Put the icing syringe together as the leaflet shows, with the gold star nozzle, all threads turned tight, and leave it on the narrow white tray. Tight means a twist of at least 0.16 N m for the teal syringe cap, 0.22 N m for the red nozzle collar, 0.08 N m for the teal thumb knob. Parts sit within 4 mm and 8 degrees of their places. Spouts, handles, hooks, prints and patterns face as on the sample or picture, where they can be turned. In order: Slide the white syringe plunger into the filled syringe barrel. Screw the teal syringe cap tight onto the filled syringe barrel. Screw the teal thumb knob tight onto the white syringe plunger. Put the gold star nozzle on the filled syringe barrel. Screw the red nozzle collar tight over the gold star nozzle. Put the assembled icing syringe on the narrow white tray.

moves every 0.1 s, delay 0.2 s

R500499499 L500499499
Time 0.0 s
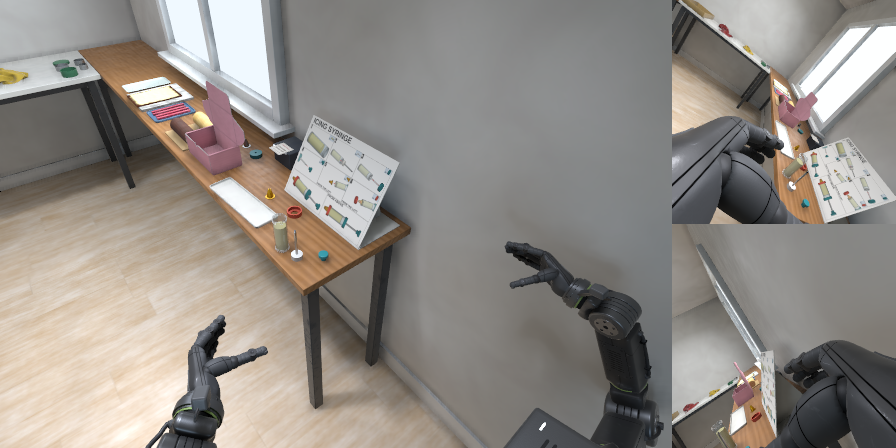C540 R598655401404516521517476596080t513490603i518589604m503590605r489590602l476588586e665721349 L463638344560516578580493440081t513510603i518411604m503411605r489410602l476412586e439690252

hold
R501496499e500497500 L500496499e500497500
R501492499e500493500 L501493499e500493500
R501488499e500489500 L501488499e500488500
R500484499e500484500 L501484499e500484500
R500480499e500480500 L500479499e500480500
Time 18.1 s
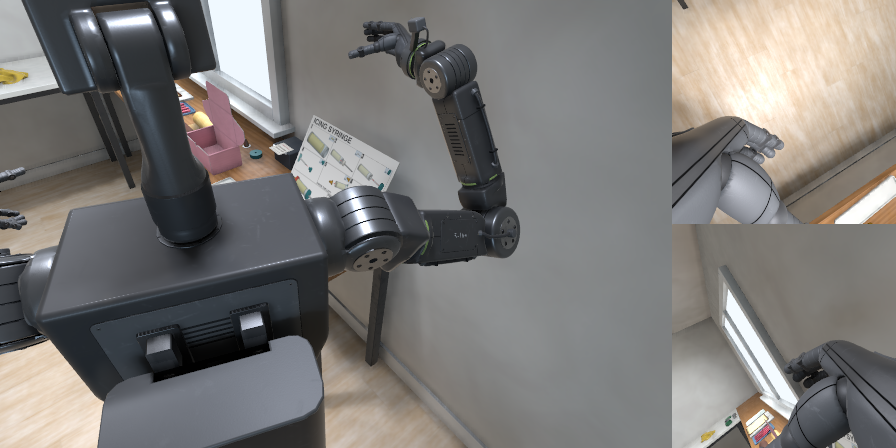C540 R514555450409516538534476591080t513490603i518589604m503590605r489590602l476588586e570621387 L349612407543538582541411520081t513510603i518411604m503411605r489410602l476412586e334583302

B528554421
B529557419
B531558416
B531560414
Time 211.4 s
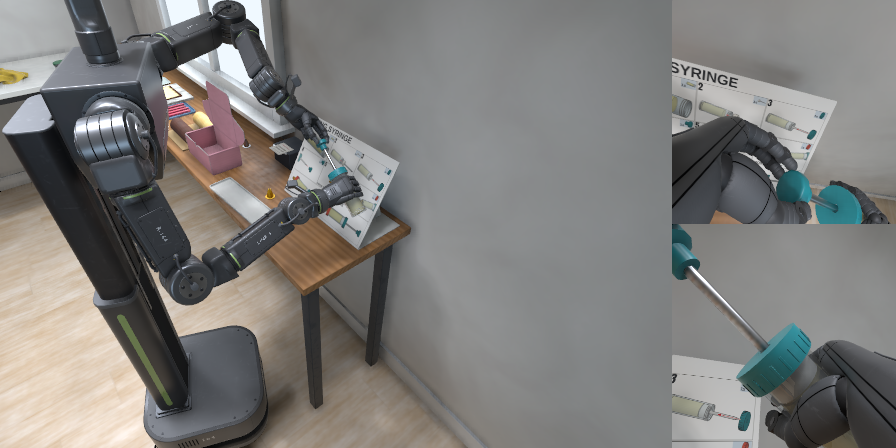C540 R512657477545553572574433503000t513530602i517547603m504535598r490541601l476554591e421659393 L491631494547558433451454426028t513483605i521443606m505441605r492465547l482465543e423574567

L498500500467460546500t500504500r500501506l500502505
L498500499464457550500m500498500
L497500499463455552500m500499500l500500503e509514494
L497499498462455552500r500500502
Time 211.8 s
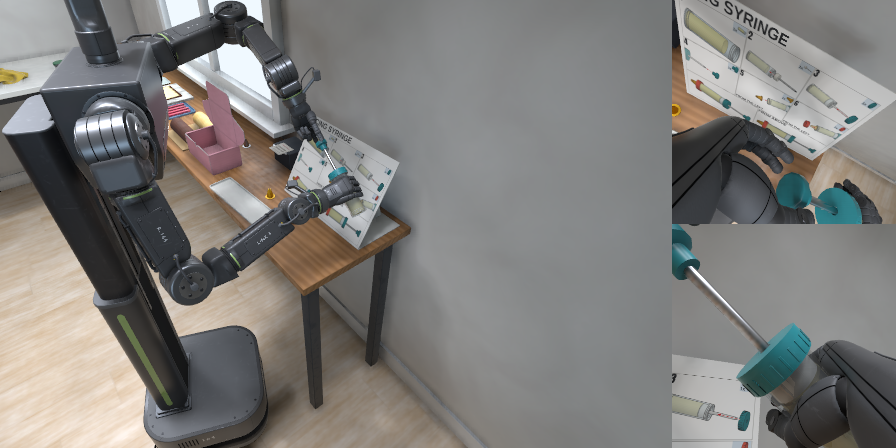C540 R512657477545553572574433503000t514531601i517547603m504535598r490541601l476554591e421659393 L491632495548558434506423437043t513489605i521432606m505433605r492466552l482467547e425574565

L497499498462455552500r500500502l501500501
L497499498462455552500i499500500
L497499499462455552500l500500501
Rt499520492l501498500 L497499499462455551500l500500501
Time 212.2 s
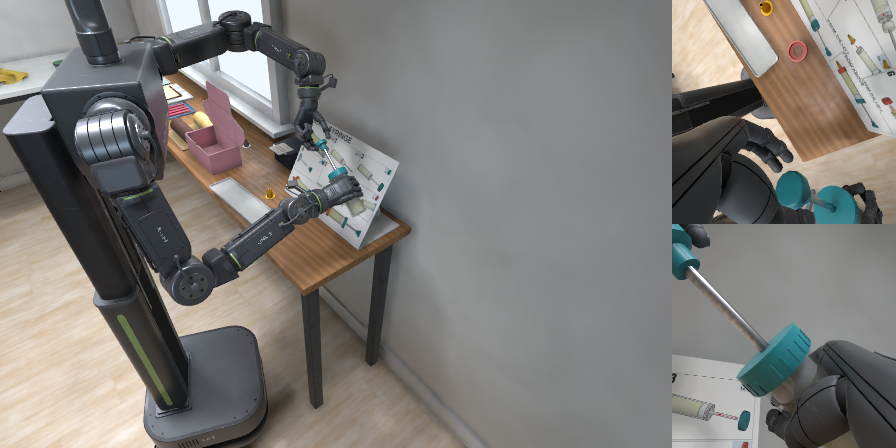C540 R512657477545554572574433503000t514531601i517547603m504535598r490541601l476554591e421660393 L491632494548558434571430490044t513489605i521432606m505433605r492466555l482467549e427579564

L497499499463455551500
L497499499463455551500
L498499499462455552500
L498499499462455552500e472532516
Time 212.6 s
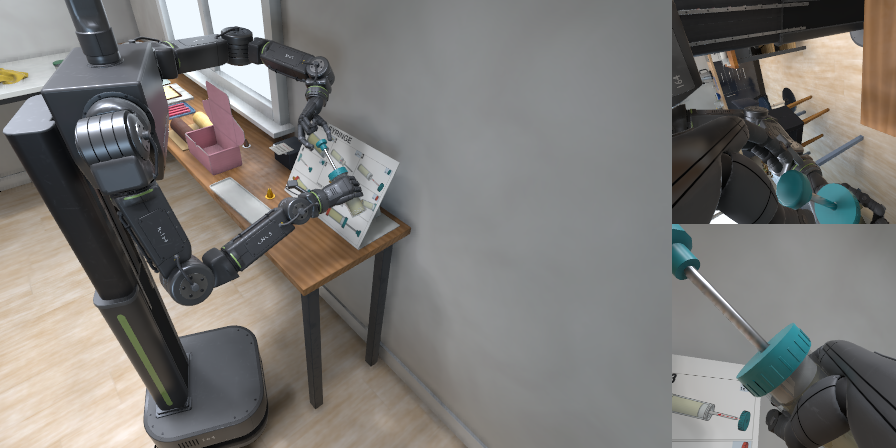C540 R512657477545554572574433503000t513531601i517547603m504535598r490541601l477554591e421660393 L490632494548558435585487551044t513489605i520432606m505433605r492466555l482467550e425590566

L498499499462455552500
L498499499462455551500
L498499499462455551500
L498500499462454552500
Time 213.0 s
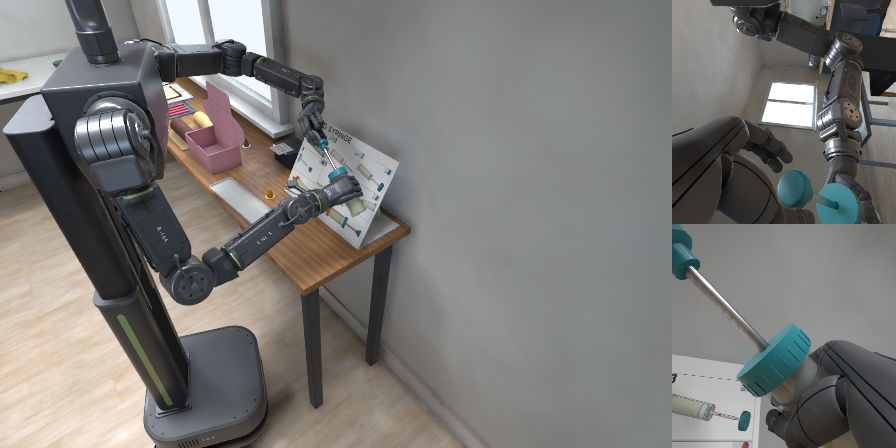C540 R512657477545554572574433503000t513531601i517547603m504535598r490541601l477554591e421659393 L491631494547559434539553575044t513489605i520432606m505433605r492466555l482467550e417600571

L499500499463454552500
L498500498463455552500
L498500497463455552500
L497501498463456552500e467580465
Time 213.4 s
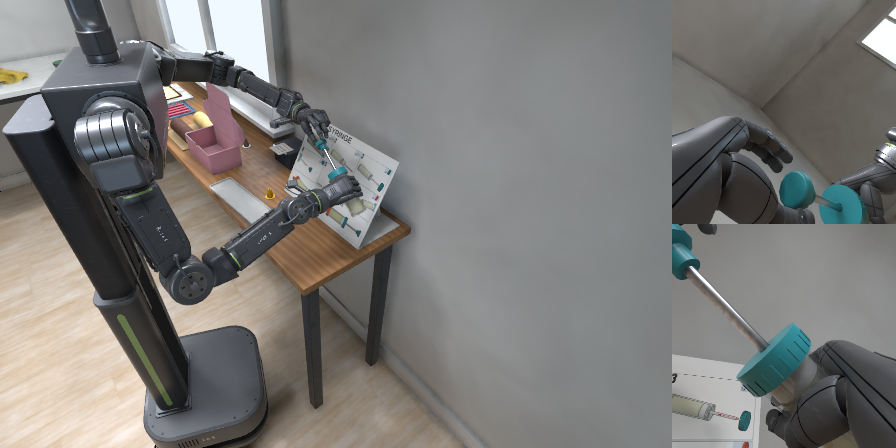C540 R512657477545554572574433503000t513531601i517547603m504535598r490541601l477554591e421659393 L491631494548558434464581546044t513489605i520432606m505433605r492466555l482467550e405610575

L496501501467460547500
L497501503475467536500
L497500503484477523500
L498499501491487512500
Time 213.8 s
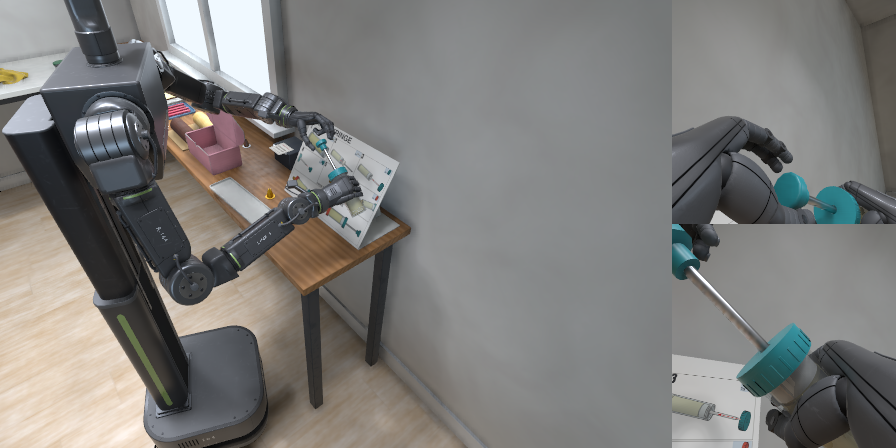C540 R512657477545554572574433503000t513531601i517547603m504535598r490541601l477554591e422659393 L491631493546558433416553489044t513489605i520432606m505433605r492466555l482467550e395631567

hold
hold
hold
hold
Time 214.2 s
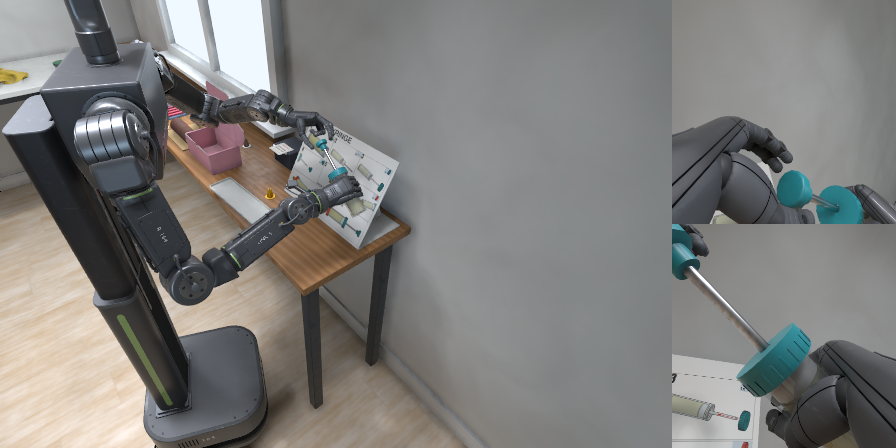C540 R512657477545554572574433503000t513531601i517547603m504535598r490541601l477554591e422659393 L491631494547558433412537470044t513489605i520432606m505433605r492466555l482467550e394640560

L499499499501501500500
L500498499
L500498500
Lt500497500i500502500m500503500
Lt500495500i500505500m500505500
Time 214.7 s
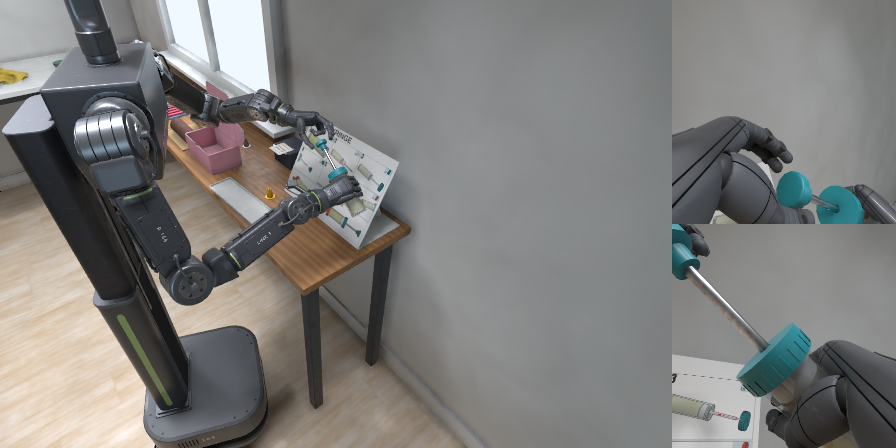C540 R512657477545554572574433503000t513531601i517547603m504535598r490541601l477554591e422659393 L491631494547558433412537471044t513489605i520432606m505433605r492466555l482467550e394640560

Lm500505500
Lt500495500i500506500m500505500
Lt500496500i500507500m500505500
Lt500495500i500507500m500505500
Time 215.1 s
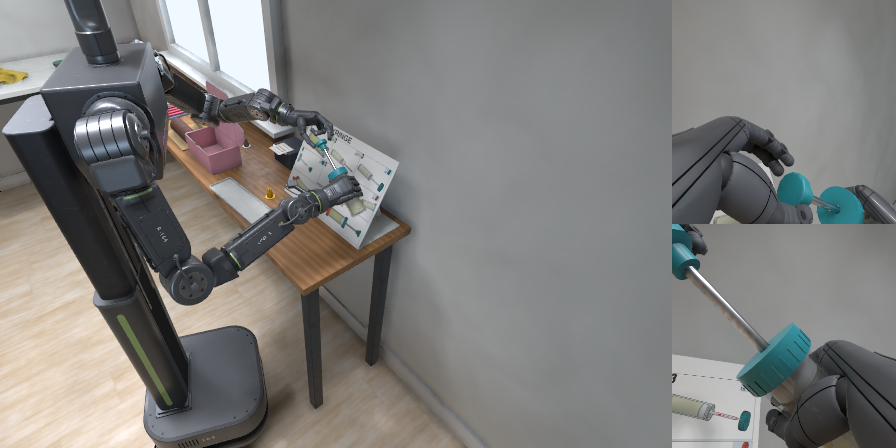C540 R512657477545554572574433503000t513531601i517547603m504535598r490541601l477554591e422659393 L491631494546558433412537471036t513485605i520436606m505437605r492466555l482467550e394639561

Lt500498500i500507500m500505500
Lt500501500i500507500m500505500
Li500507500m501500500
Lt500492499i500503499m500502499
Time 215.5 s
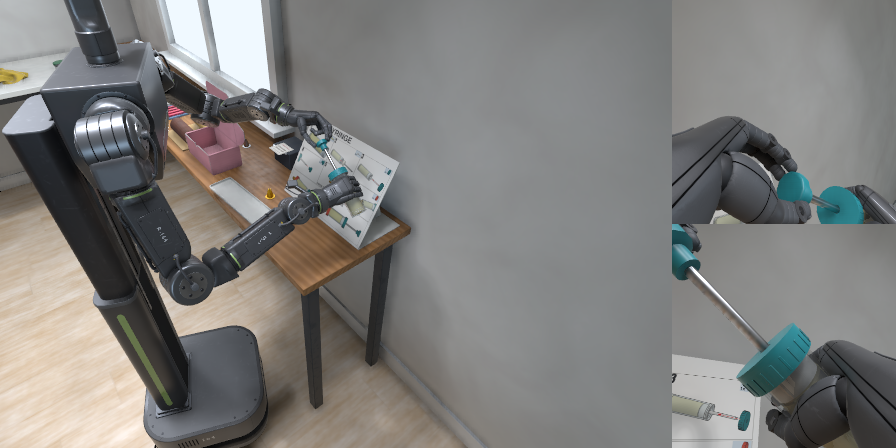C540 R512657477545554571575433503000t513531601i517547603m504535598r490541601l477554591e422659393 L491631494546558433412537471026t513482605i520444606m505443606r492466555l482467550e394639561

Lt501481496i499505498m500505498r500500498l500500498
Lt501479494i499507497m499507497l501500498
L499500499501501499500t501482495r500500497
L499500499505506494500t501482495i499510497m500509497l501500498
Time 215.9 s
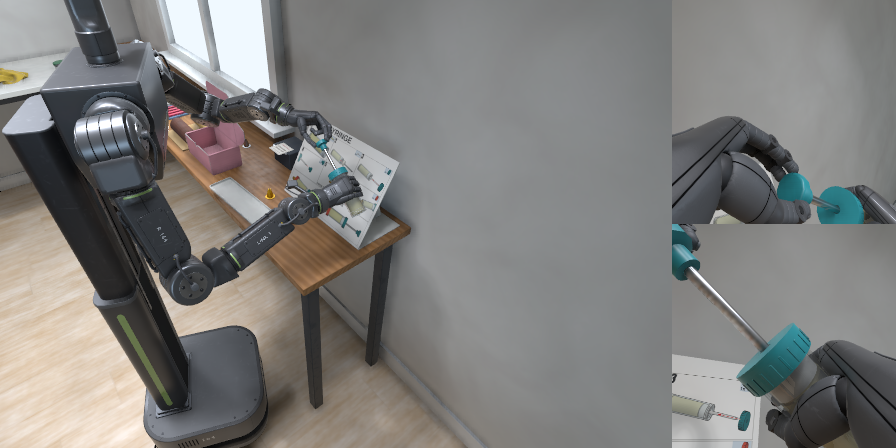C540 R512657477545554571574433503000t513531601i517547603m504535598r490541601l477554591e422659393 L491631494546558433412537471023t513481605i520446606m505444605r492466554l482467549e394639561

L499500499510513486500r500500498
L498499498519524473500r500500498l500500498
L498499497526534462500t501480495i498510497m499510497r500500498l500500498
L498500499531540455500t502478493i498511496m499511496r500500498
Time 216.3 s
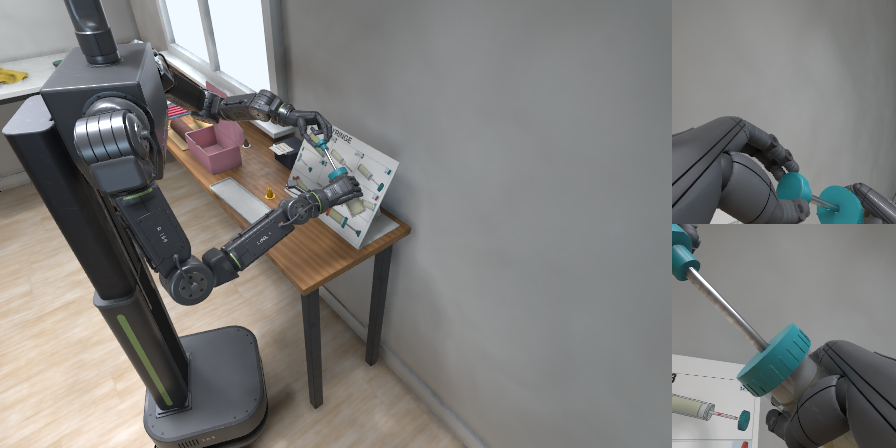C540 R512657477545554572575433503000t513531601i517547603m504535598r490541601l477554591e422659393 L491631494546559433413546481022t513480604i521447606m506444605r492466552l483467547e394638563

L498500502533542451500t502476493i498512496r500500498l500500498e536418530
L498502504534542451500t502475492m500511496r500499498
L497502503535544451500l500499498
L496503500536544451500t502476492r500499499
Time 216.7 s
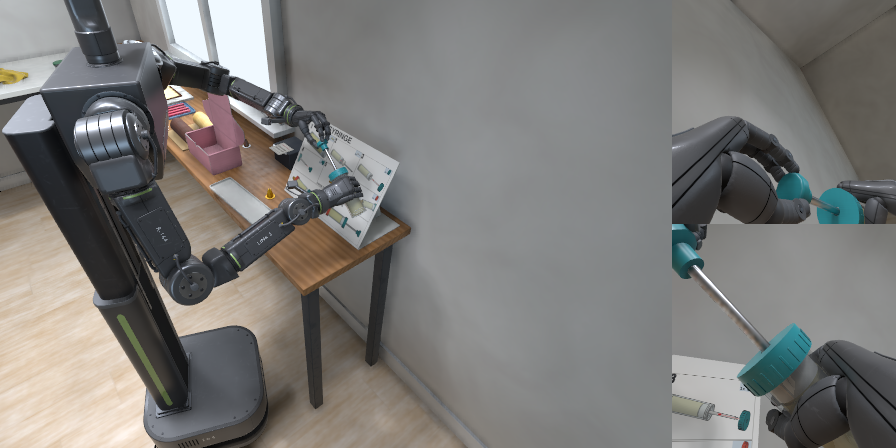C540 R513657477545553572575434503000t513531601i517547603m504535598r490541601l476554591e422659393 L491630493547558434449579533022t513480605i521448605m505445605r492467549l482467545e400617574

Ri500491497r500498499 L497503500536545451500
L498503499537544451500
L499503499537544451500i497512496m500512495r500499499l500499500
L500503498537544451500e537468478
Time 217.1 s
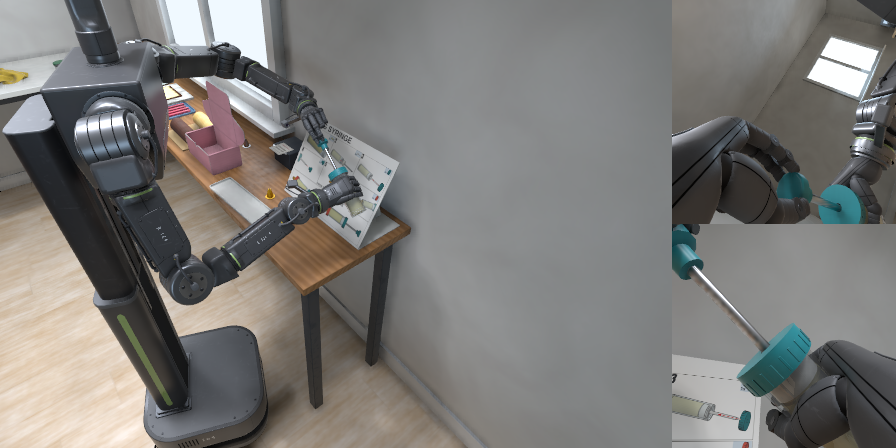C540 R512657477545554572575433503000t513531601i517547603m504535598r490541600l476554591e421659393 L491631494548557433518568571022t514480604i521447606m505444605r492465548l482466543e411603574

L501503498536544451500
L502502498536544451500
L502502497536544450500
L502501497536543450500
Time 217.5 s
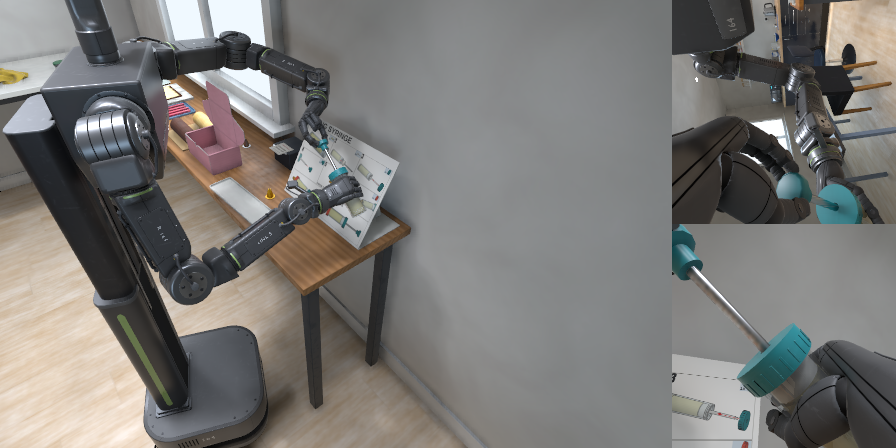C540 R513657477545553572574433503000t513531601i517547603m504535598r490541600l476554591e421659393 L491632494547558433576512564022t514480605i520447606m506444605r492465547l482465543e422594568

L502501497536543450500
L503501497536543450500e508464489
L503501496536544449500
L503500496536544449500t496476492m500510496r499499499
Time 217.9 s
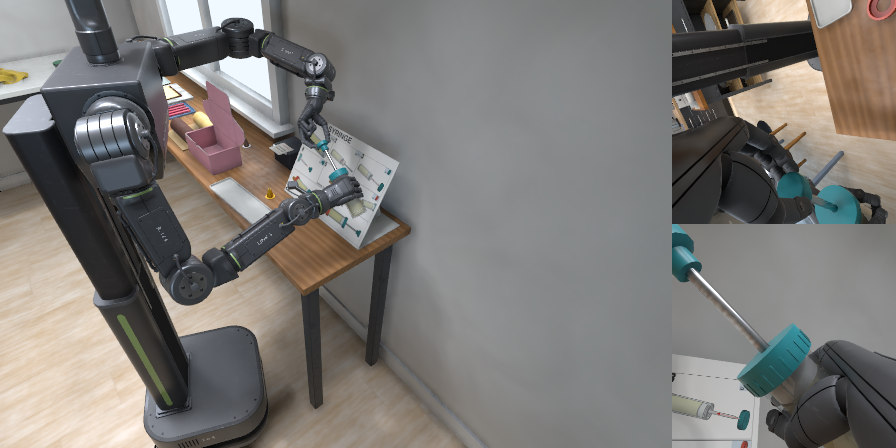C540 R513657476545553572575433503000t513531601i517547603m504535598r490541600l476554591e421659393 L491632494547558433587456523022t515480605i520447606m505445605r492465547l482465543e428584564

L503499495536544449500
L502499495536544449500
L501498494535544450500
L500498494531540456500t494476493m500510497
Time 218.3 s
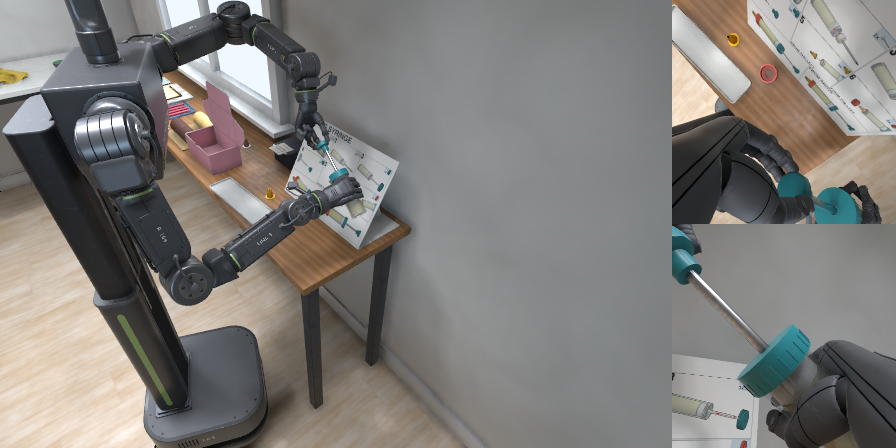C540 R513658476545553572575433503000t513531601i517547603m504535598r490541600l476553591e421659393 L492633494547558434539419456022t517480605i520447606m505445604r491464547l482465543e428573562

L500498493526534462500
L500499494521528469500
L500500494517523474500t494476492e500501500
L499500494513518480500e500503501
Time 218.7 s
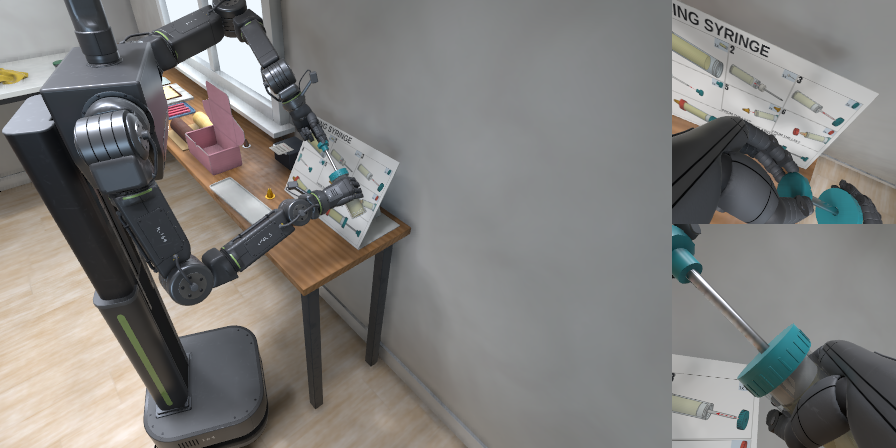C540 R513658476545553572575433503000t513531601i517547603m504535598r490541600l476553591e421659393 L492632494547559434483432428022t517480605i520447606m505445605r491464547l482465543e426568563

L499501494510514484500
L499501494506509490500
L499501495t494476492i498512496
hold
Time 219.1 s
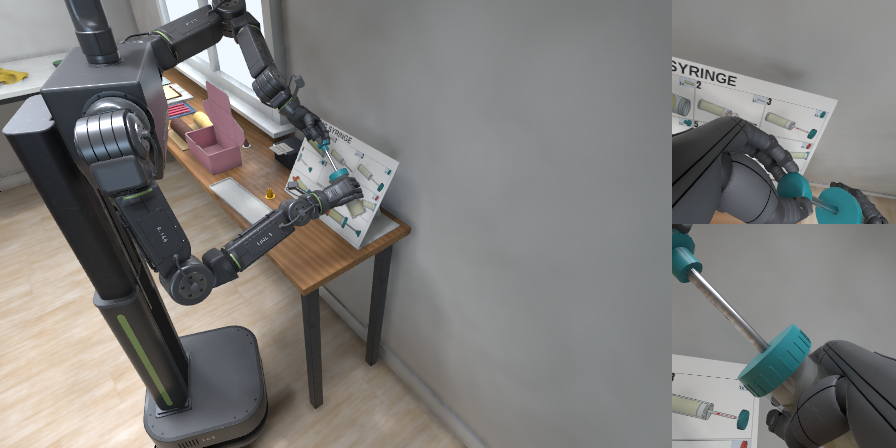C540 R513658476545553572575433502000t513531601i517547603m504535598r490541600l476553591e421659393 L492632494546558433451455426022t516480605i520447606m505445605r491464547l482465543e424568564

hold
L500501495500501499500
hold
hold
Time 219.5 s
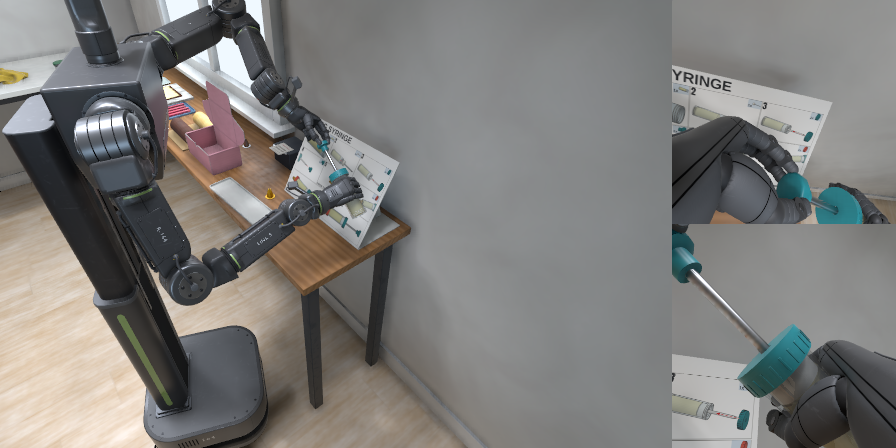C540 R513658476545553572574433503000t513531601i517547603m504535598r490541600l476553591e421659393 L492632494546558433448457426022t514480605i520447606m505445605r491464547l482465543e424569564

hold
L498499497t497488497i499506498m500505498
L496498499t501500500i500499500m500501500
L496497500499499502500t500501500m500499500
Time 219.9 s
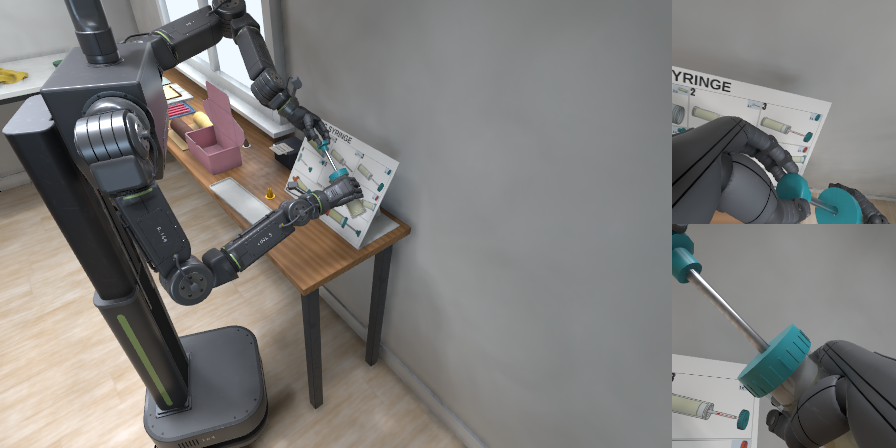C540 R513658476545553572574433503000t513531601i517547603m504535598r490541600l476553591e421659393 L492632494547558433447458426022t514480605i520447606m505445605r491464547l482465543e424569564

L496498500497497504500t500501500i500498500m500498500
L497498499494493508500t499501500i500498500m500497500
L498498499491490512500t499502500i500497500m500497500
L498498500488485517500t499507500i500489500m500492500r500501503l500500501
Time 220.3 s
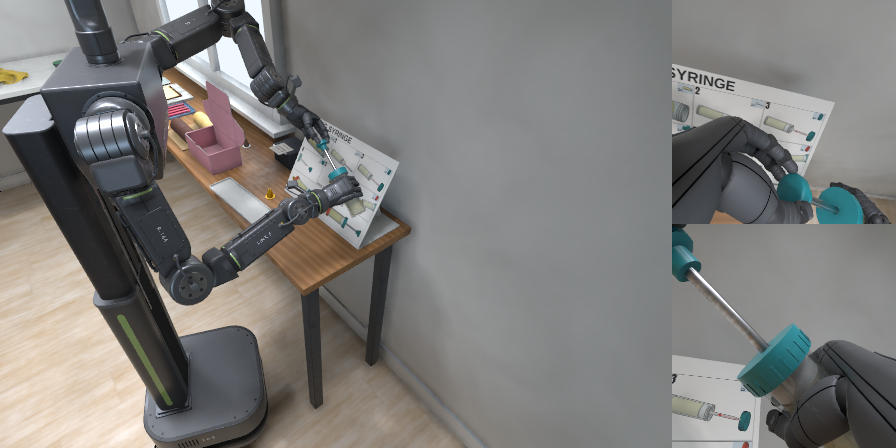C540 R512657477545553572574433503000t513531601i517547603m504535598r490541600l476553591e421659393 L492631494546558433450455426026t514483605i520445606m505443605r491464547l482465543e423568565

L498498501485482521500i500488500m500491500l501502503e503493495
L497497502481477526500t499504500i500491500r500502506l501502504
L496497503478473531500m500497500r500500503l500501502
L495497504475469536500t500499500r500500503l500500501
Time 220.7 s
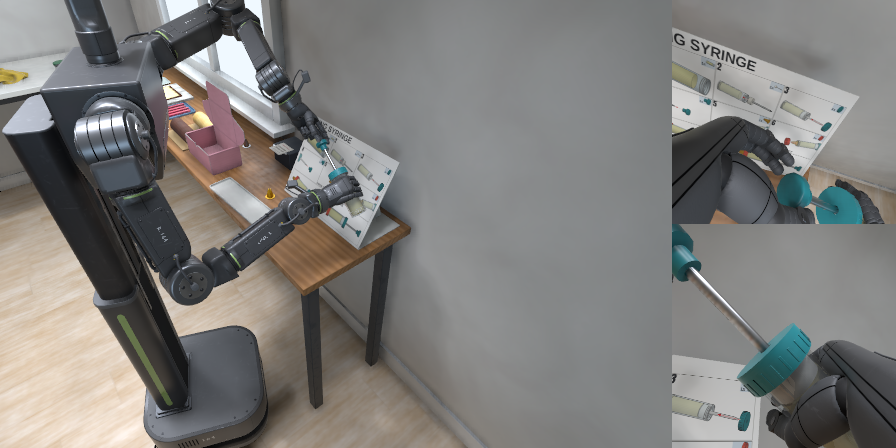C540 R512657477545553572574433503000t513531601i517547603m504535598r490541600l476553591e421659393 L491631495546558433472438427042t513489605i520434606m505434605r491465550l482466545e424567564

L494497504472466540500r500500502l500500501
L494496503470463543500
L494495503469462544500r500500502l500500501
L494495503468461545500i500501500l500500501
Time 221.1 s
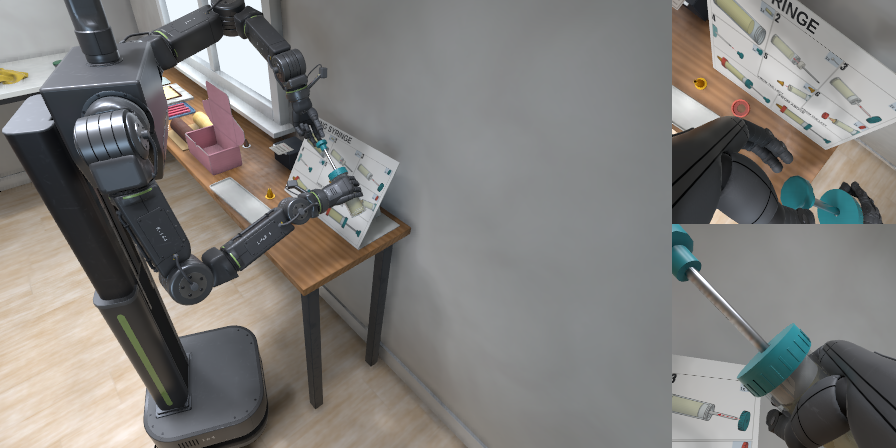C540 R512657477545553572574433503000t513531601i517547603m504535598r490541600l476553591e421659393 L490630496547558433524419447043t513489605i520432606m505433605r491466553l482467547e425568564

L494495503468461545500r500500501l500500501
L494495503468461545500r500501501l501500501
L494495503468461545500l501500501e496525507
L494495503468461545500
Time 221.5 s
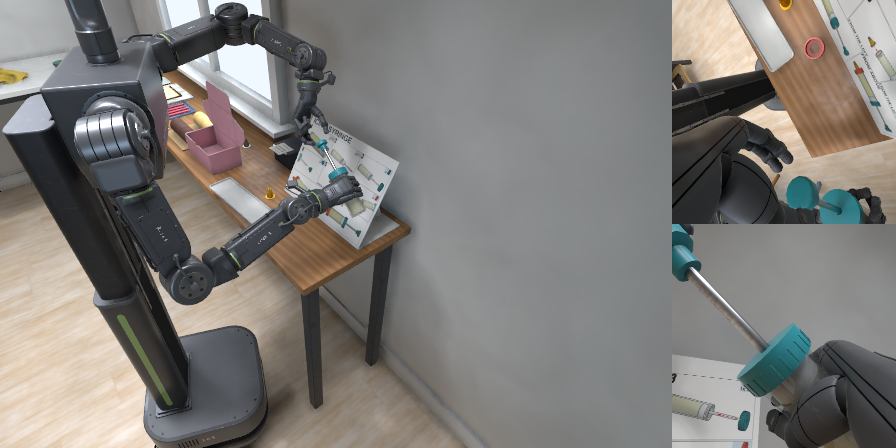C540 R512657477545554572574433503000t513531601i517547603m504535598r490541600l476553591e421659393 L489629498547558434576435497043t513488605i520433606m505433605r491466555l481467548e425575565

L494495503468461544500l500500501
L494495503468461544500
L495495504468461545500
L495495504468461545500
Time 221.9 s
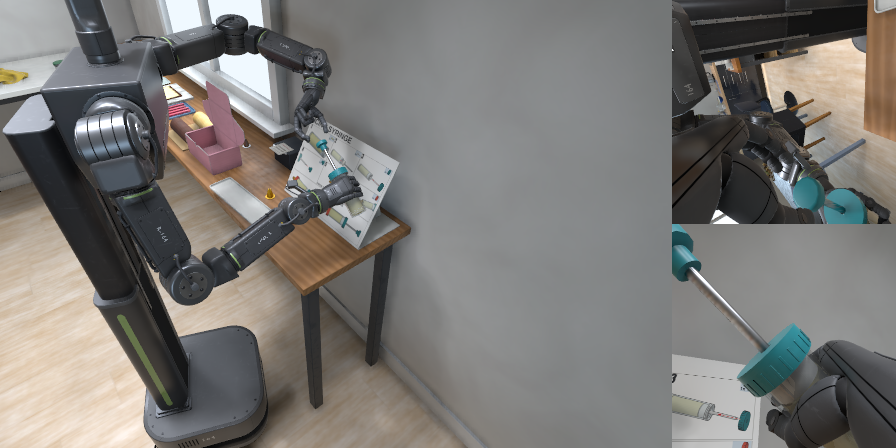C540 R512657477545554572574433503000t513531601i517547603m504535598r490541600l476553591e421659393 L488628499547559434586486549043t513488605i520433606m505433605r491466556l482467550e423583568

L495495503468461545500
L495495503468460545500e468520518
L495495503468460545500
L496496502468460545500
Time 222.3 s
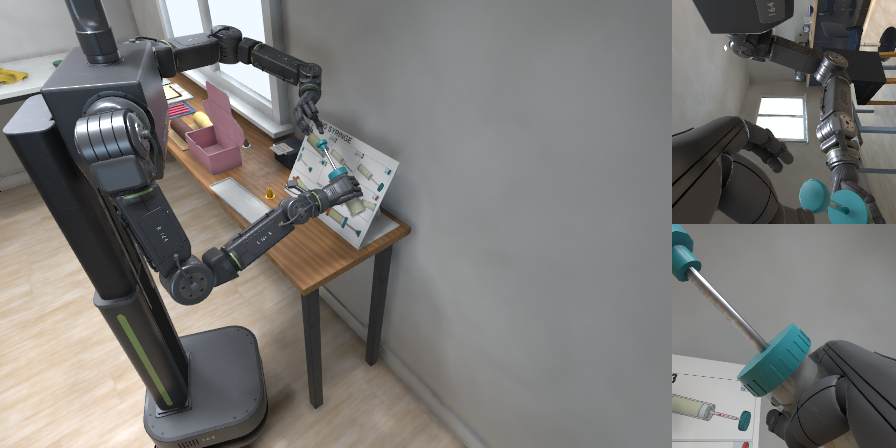C540 R512657477545554572574433503000t513531601i517547603m504535598r490541600l476553591e421659393 L487626500547559434550544575043t513488605i520433606m505433605r491466556l482467550e415591573

L496497501468461545500
L498498500469461544500
Rm500498498r500499500l502499499 L498499499470462543500
L498501499472465540500
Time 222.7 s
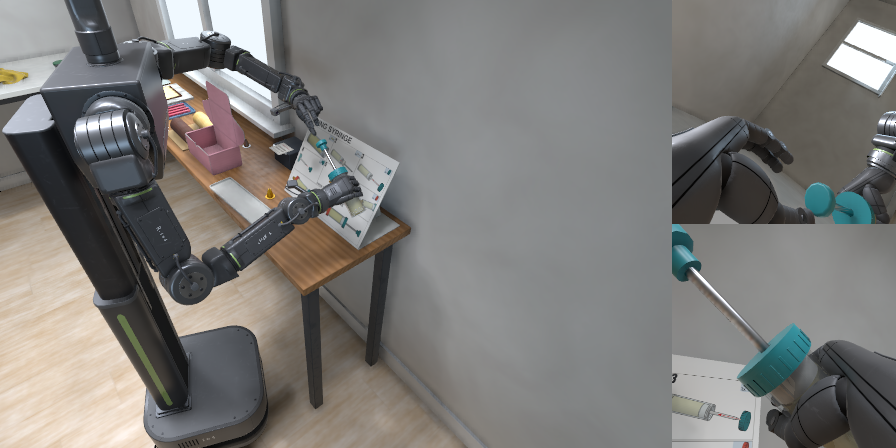C540 R512657477545554572574433503000t513531601i517547603m504535598r490541600l476553591e421659393 L486625501547559434494577564043t513488605i520433606m505433605r491466556l482467550e404597579

L496503499476470536500
Rm500498499r501500500l501500500 L496503500484479525500
hold
Rr500499499
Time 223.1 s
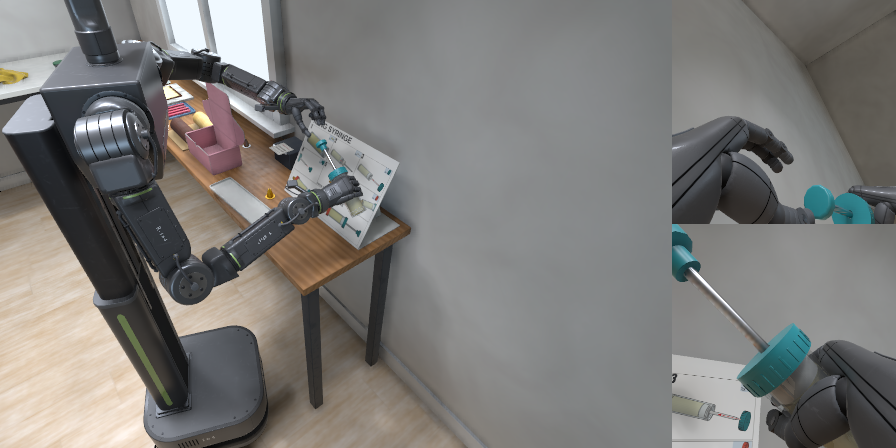C540 R512657477545554572574433503000t513531601i517547603m504535598r489541601l477553591e421659393 L486625501546559433435573520043t513488605i520433606m505433605r491466556l482467550e393609580

Rr500496498
hold
Rr500498500
hold
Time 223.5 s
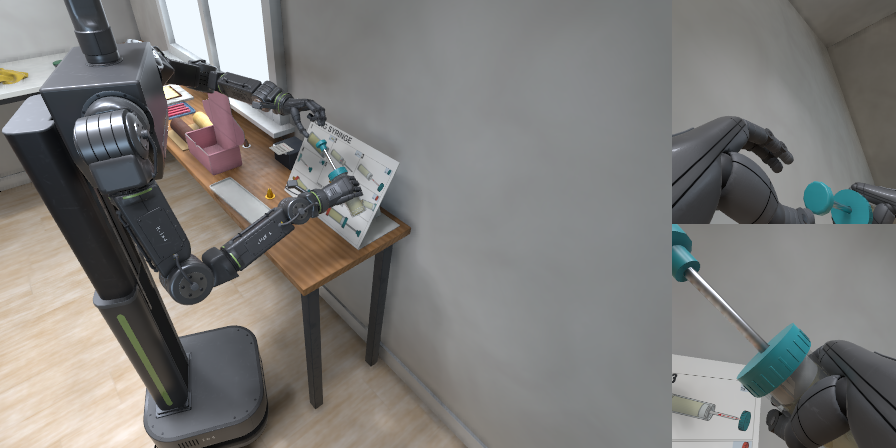C540 R512657477545554572574433503000t513531601i517547603m504535598r490541600l477554591e422659393 L486625501546559434428569512043t513488605i520433606m505433605r491466556l482467550e389618577

Rr500500501l500500501
R499499497 L498499498
Rr500501500
hold
Rr500499499l501498499
Rr501496498
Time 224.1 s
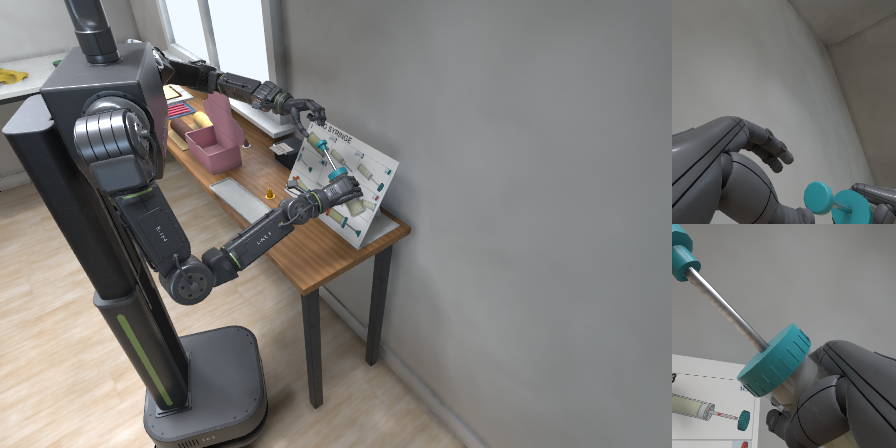C540 R512657477545554572574433503000t513531601i517547603m504535598r489542601l476555592e421659393 L486625501546559434429569512043t513488605i520433606m505433605r491466556l482467550e389618577

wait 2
R498497501499499498500 L491519508498493510500t500497500i500502500m500501500
R497496503498497495500 L484540518497486519500t500492499i500504499m500504499r500500499l500500499
R496493506495494490500 L476558528496480526500t500497500i500502500m500501500l501500500
R494491509493491486500 L472565533497477528500t499501500m500501500r500499500
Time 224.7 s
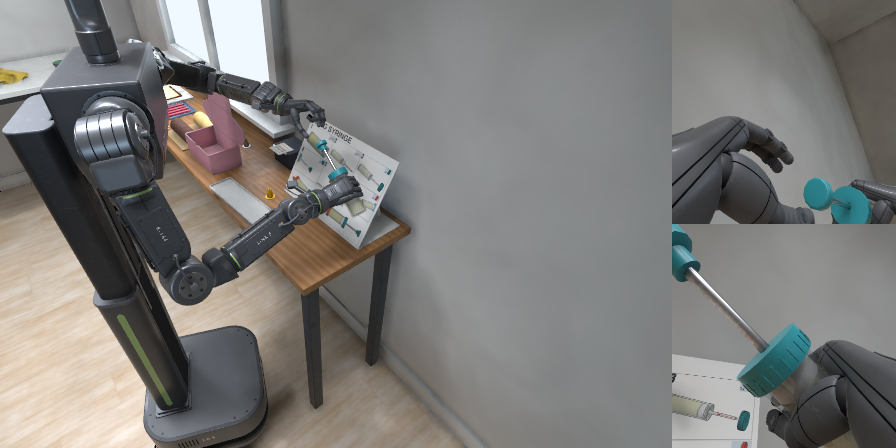C540 R512657476545553572574433503000t513531601i517547603m504535598r490540600l477554591e421659393 L485626501546560434427568511042t513488605i520434606m505433605r491466556l482467550e389619577

R493487513491488480500 L469568537497475528500i500499500r500500501
R492485516489486476500 L467568538498473528500t500502500
R491484519488483471500 L465567540499471526500
R489484520486481468500 L463565540500469525500e459515484
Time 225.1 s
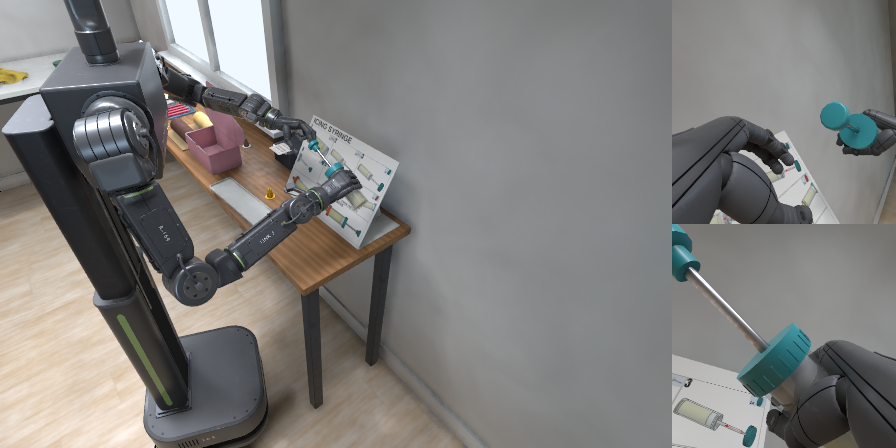C540 R511655479546552572564424514000t513531601i517547603m504535598r490540600l477554591e425658391 L477646511541570441411544490038t513485605i520436606m505435605r492466556l482467550e375628574

R487485519486481466500 L460563541501468523500
R486487517485481465500 L457560542502467522500
R485489515485481465500 L455558543503466520500
R486491513485481464500 L452555543504465519500
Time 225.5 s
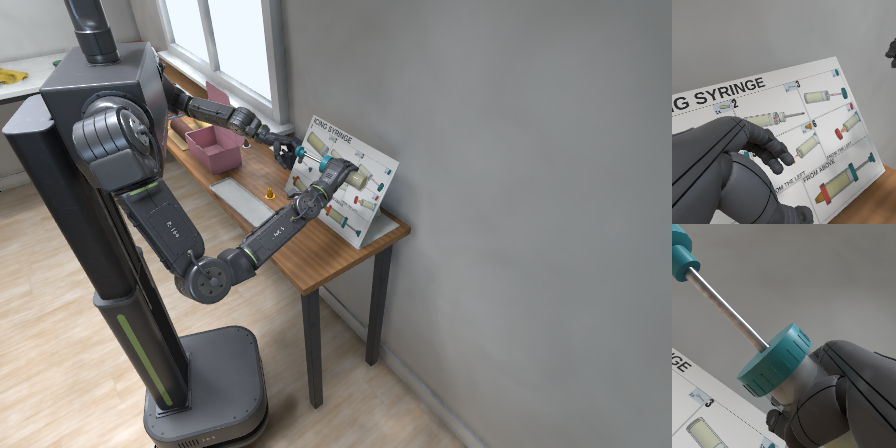C540 R508649487550545574525411537000t513531601i517547603m504535598r490540600l477554591e433654388 L465670526536581454411515456039t513486605i520435605m505435605r492466556l483467550e361633569

R486493511485481464500 L452551542505465517500
R487495509486481464500 L453547539506467515500e474514474
R487497507486482464500 L461544532506473512500
R488499505486482464500 L470541524506480509500
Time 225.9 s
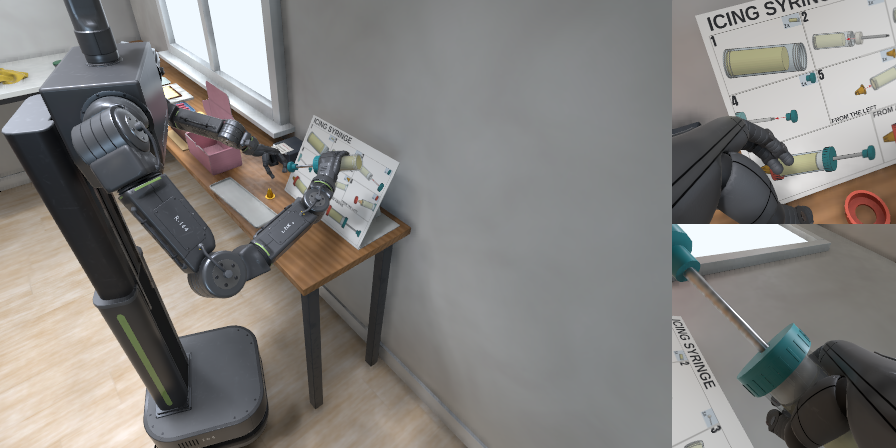C540 R504646492551537578481417553000t513531601i517547603m504535598r490540600l477554591e442648386 L450688541533589470432500426039t513486605i520435605m505435605r492466556l483467550e349637561

R490500502486482464500 L482536514504488505500
R492502499485481464500 L490530507
R493503496485481464500e521481500 L496519502501497501500
R495504494485481464500e520480500 L498509500
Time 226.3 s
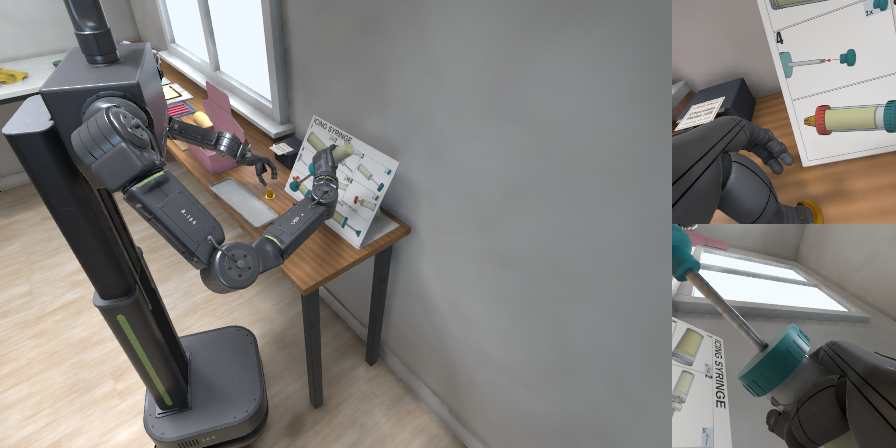C540 R500646494548529582441442556000t513531601i517547603m504535598r490540600l477554591e449643385 L441701549530594482450499414039t513486605i520435605m505435605r492466556l483467550e344641554

R496505491485480464500
R498505488485480465500 L499500499
R501505484484479466500
R503505481484479467500
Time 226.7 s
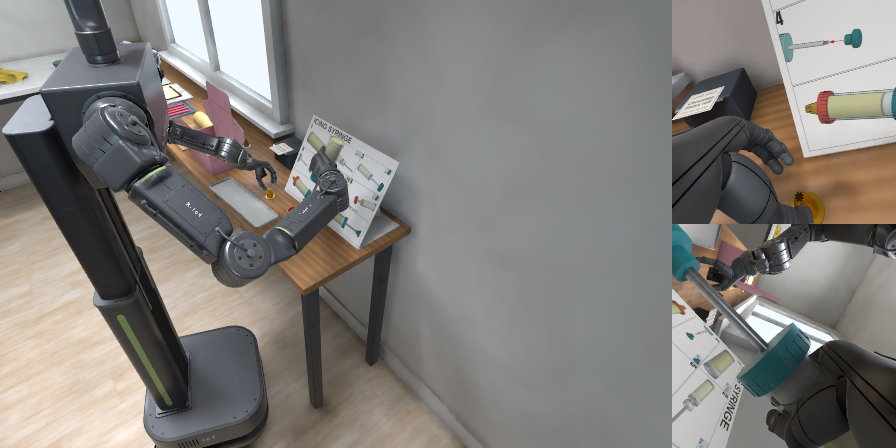C540 R498648492541525588413481546000t513531601i517547603m504535598r490540600l477554591e456637385 L440704549529594483451499413039t513486605i520435605m505435605r492466556l483467550e344643551

R505505479484480469500
R506504478485481471500
R506502479486484476500
R505501482488486480500
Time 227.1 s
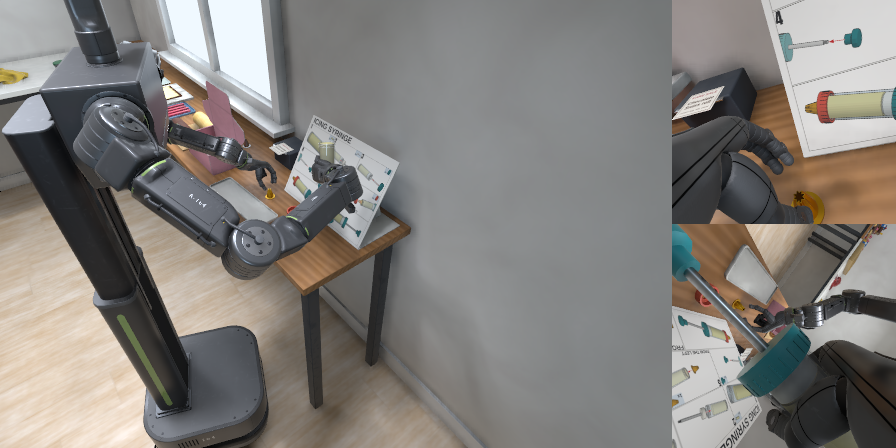C540 R499650486530527591406521525000t513531601i517547603m504535598r490540600l477554591e462629384 L440705549529594483451499413039t513486605i520435605m505435605r492466556l483467550e344643551

R504500486491490486500t500520492i500491497r500499500l499500500
R502500490493493490500
R501499494496496494500
hold
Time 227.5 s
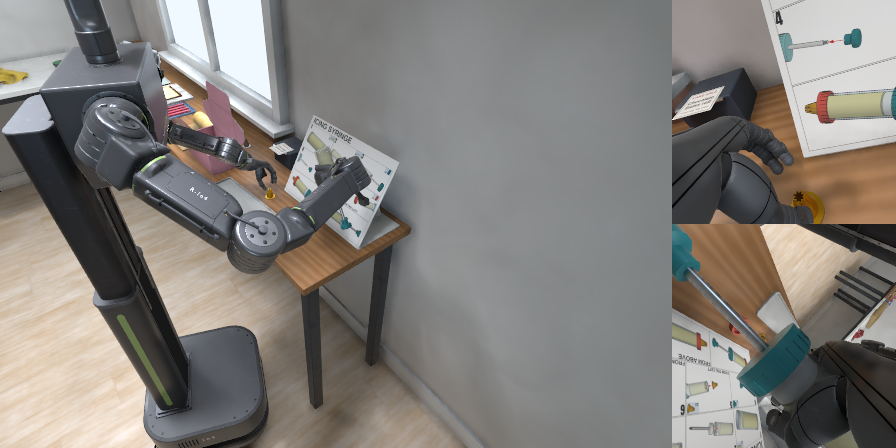C540 R501651481523532592410543507000t513531601i517547603m504535598r490541600l476554591e465623382 L440704549529594483451499413039t513486605i520435605m505435605r492466556l483467550e344643551

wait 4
L499500500
L500500501
Rl501499500
hold
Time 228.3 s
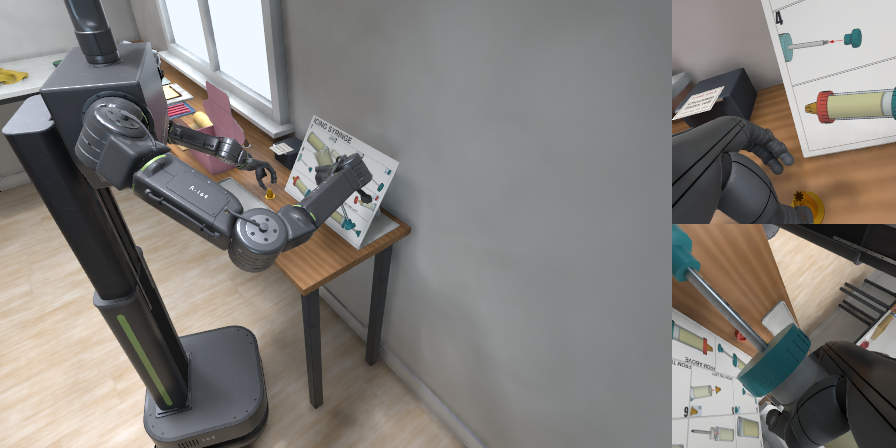C540 R501651480522534592412547504000t513531601i517547603m504535598r490541600l476554591e466621382 L440705549529594483451499413039t513486605i520435605m505435605r492466556l483467550e344643551

hold
hold
L499505498
L499511496
L499517496
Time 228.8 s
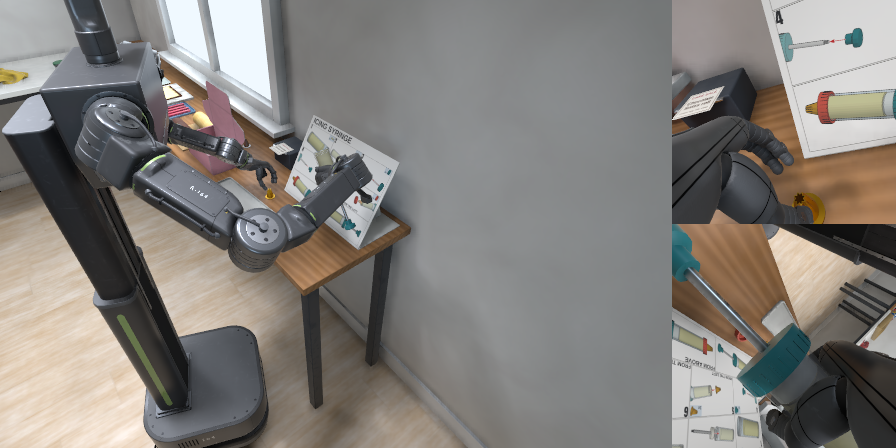C540 R501651480522534592412547504000t513531601i517547603m504535598r490541600l477554591e466621382 L440705550529594483451499413039t513486605i520435605m505435605r492466556l483467550e344643551

L499519497
L499518498
L499515499
L499509500
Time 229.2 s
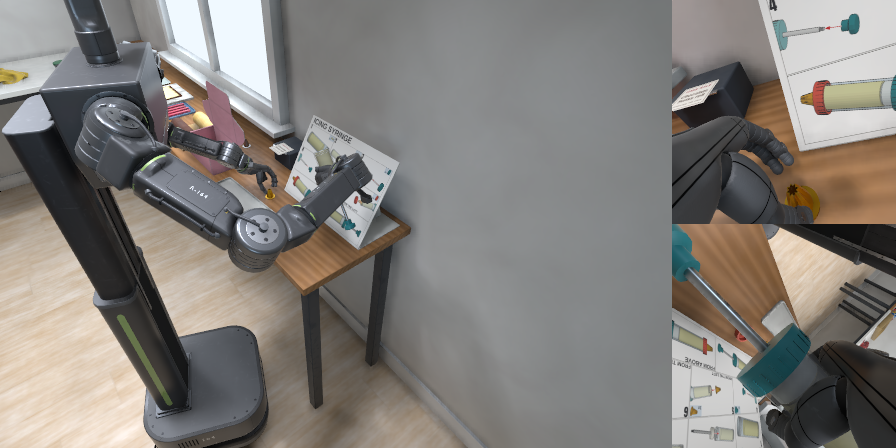C540 R501651480522534592412547504000t513531601i517547603m504535598r490541600l477554591e466621382 L441709549529594483451499413039t513486605i520435605m505435605r492466556l483467550e344645549

hold
hold
Lt500497500i500503500m500502500
Lt500495500i500505500m500505500
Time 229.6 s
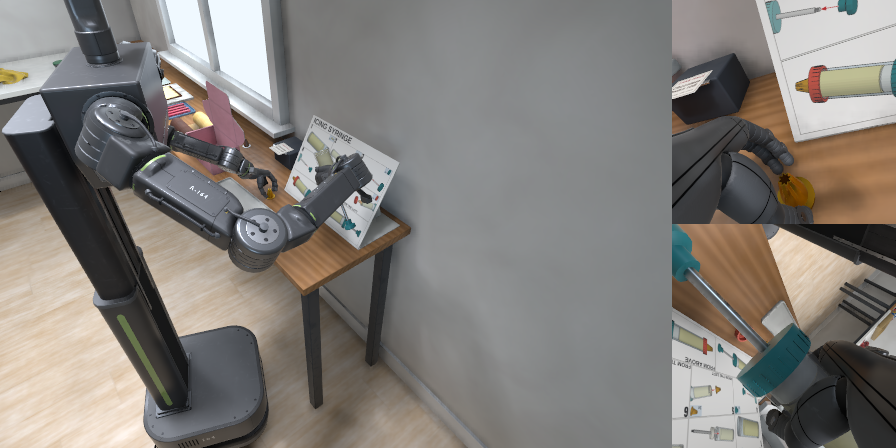C540 R501651480522534592412547504000t513531601i517547603m504535598r490541600l477554591e466621382 L441713549529594482451499413039t513486605i520435605m505435605r492466556l483467550e345647547

Lt500495500i500505500
Lt500495500i500505500m500504500
Lt500495500i500505500m500504500
Lt500495500i500505500m500504500
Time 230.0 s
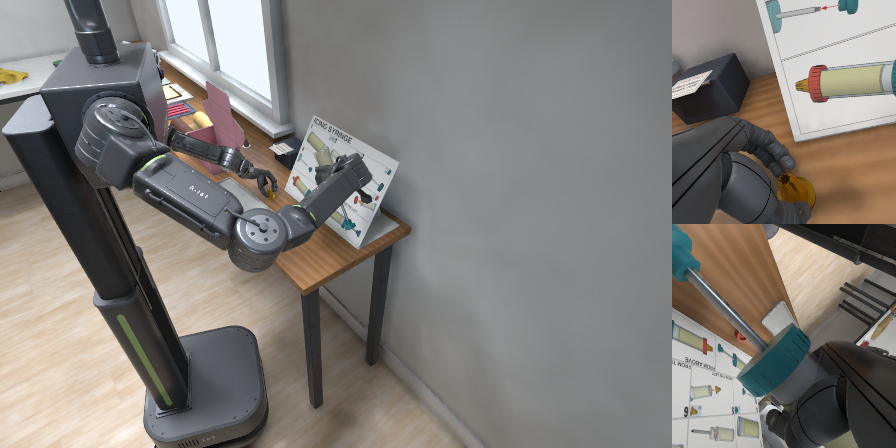C540 R501651480522534592412547504000t513531601i517547603m504535598r490541600l477554591e466621382 L441713549529594483451499413030t513482605i520440605m505439605r492466556l483467550e345647547

Lt500495500i500505500m500504500
Lt500495500i500505500m500504500
Lt500495500i500505500m500504500
Lt499500500i500505500m500499500
